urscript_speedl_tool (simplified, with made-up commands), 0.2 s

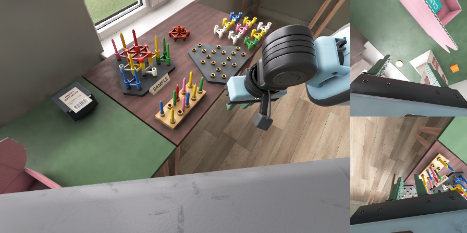R 170 376 275, -2 96 27, -100 0 -9, 30. L -631 315 42, -9 100 -2, 7 -2 -100, 93. Base. Head -6 58. Camera 606, 0 85 53, 100 0 0

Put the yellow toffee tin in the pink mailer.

right: speedl(in_tool([0.000, 0.000, 0.000, 0.00, 0.00, 0.00]), a=5)
right: rq_move(186)
left: speedl(in_tool([-0.188, -0.050, 0.209, -0.15, -0.45, -0.75]), a=5)
left: rq_move(40)
set_base([0.000, 0.000, 0.00])
set_head([0.00, 0.00])
